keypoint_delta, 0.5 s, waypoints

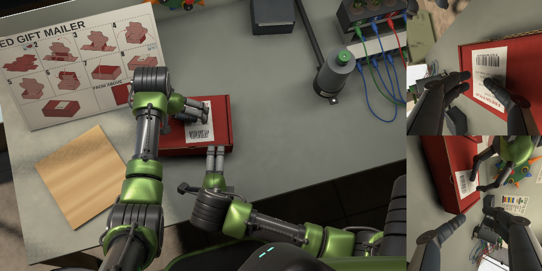R 31 1210 322, 7 48 87, -3 -87 49, 30, tips 0 -24 145, 12 23 147, -12 23 146. L -15 1256 441, 69 72 -7, -72 69 9, 23, tips 0 25 147, 12 -15 146, -12 -15 146. Base. Camera 2168, 0 95 30, 100 0 0

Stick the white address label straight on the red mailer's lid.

R500501502500505498499497502t500500500i500501500m500500500 L503493490505495496498501497t500497500i500500500m500500500 B500500500
